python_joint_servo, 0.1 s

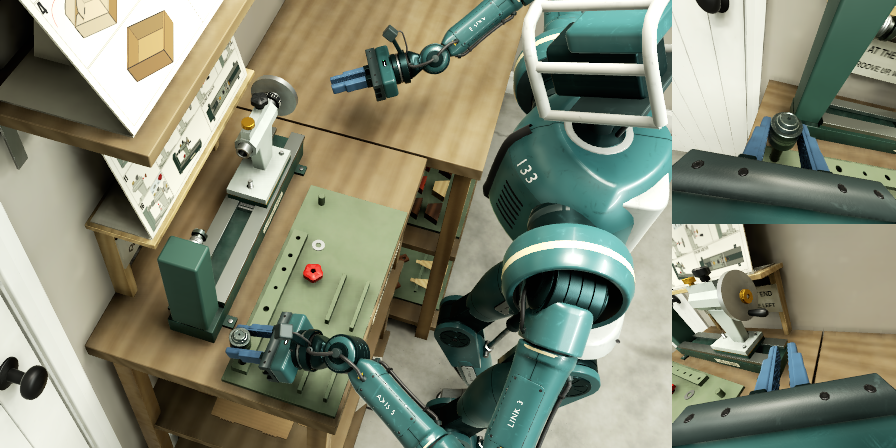R joints -15 92 -22 122 -58 -25 -44, 470 -341 164, 92 29 -26, 30 -96 0, 12. L joints 13 52 -37 114 -6 -38 -119, 537 251 95, 92 -14 -38, -15 -99 0, 36. Torso joints 451. Base. Camera 305 867 1324, 7 -59 -80, -98 -17 4
right.servo_j([-0.269, 1.607, -0.384, 2.129, -1.005, -0.439, -0.772])
right.gripper.move(0.012)
left.servo_j([0.221, 0.901, -0.646, 1.983, -0.105, -0.663, -2.082])
left.gripper.move(0.036)
torso.move(0.451)
base.move(0.000, 0.000, 0.000)

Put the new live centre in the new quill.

right.servo_j([-0.269, 1.608, -0.385, 2.129, -1.007, -0.440, -0.769])
left.servo_j([0.267, 0.935, -0.651, 2.030, -0.024, -0.704, -2.088])
left.gripper.move(0.000)
